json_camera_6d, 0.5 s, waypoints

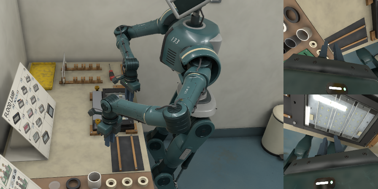R -66 21 1686, -7 80 59, -62 -50 60, 22. L -138 202 1377, -8 80 59, 57 -45 69, 19. Base. Camera 1124, 7 -80 -59
{"right": {"position": [-0.066, 0.021, 1.686], "rotation": [-0.780, 0.322, -0.536, -0.621, -0.499, 0.605], "gripper": 0.022}, "left": {"position": [-0.138, 0.202, 1.377], "rotation": [-0.817, -0.389, 0.424, 0.571, -0.452, 0.685], "gripper": 0.019}, "base": [0.000, 0.000, 0.000]}

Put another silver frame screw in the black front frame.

{"right": {"position": [-0.087, -0.091, 1.842], "rotation": [-0.910, 0.188, -0.369, -0.407, -0.571, 0.713], "gripper": 0.022}, "left": {"position": [-0.138, 0.202, 1.377], "rotation": [-0.817, -0.389, 0.425, 0.571, -0.451, 0.686], "gripper": 0.019}, "base": [0.000, 0.000, 0.000]}
